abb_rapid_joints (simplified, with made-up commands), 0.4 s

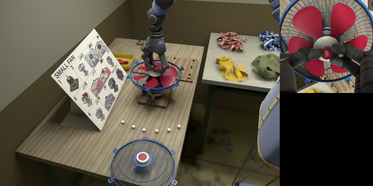R joints 135 25 -131 119 -55 26 -153, 660 -108 165, 1 0 -100, 87 -48 1, 18, tips 0 -21 158, 15 19 159, -15 19 159. Torso joints 623. Base. Camera 316 779 782, 34 -70 -62, -91 -41 -4
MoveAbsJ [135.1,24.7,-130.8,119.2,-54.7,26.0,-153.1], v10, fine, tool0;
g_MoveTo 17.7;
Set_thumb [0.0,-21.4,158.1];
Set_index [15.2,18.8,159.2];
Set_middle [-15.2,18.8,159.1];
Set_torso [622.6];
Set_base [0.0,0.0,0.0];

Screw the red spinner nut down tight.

MoveAbsJ [130.5,27.6,-124.1,118.4,-62.0,24.8,-115.4], v80, fine, tool0;
g_MoveTo 2.8;
Set_thumb [0.0,-10.6,152.9];
Set_index [15.2,10.7,155.6];
Set_middle [-15.2,9.8,155.1];
